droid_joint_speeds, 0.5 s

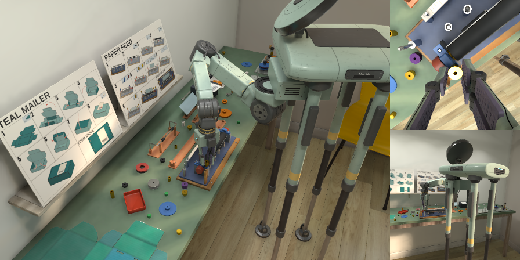R joints 42 111 -78 140 -67 81 162, 476 161 890, 0 0 -100, -90 -44 0, 22. Torso joints 621. Base. Camera 499 1197 1826, 2 -80 -61, -100 -2 0

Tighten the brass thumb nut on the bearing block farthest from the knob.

[-0.06, -0.24, 0.09, -0.01, -0.08, 0.25, -1.51, 0.69, -0.001, 0.000, 0.000, 0.000]
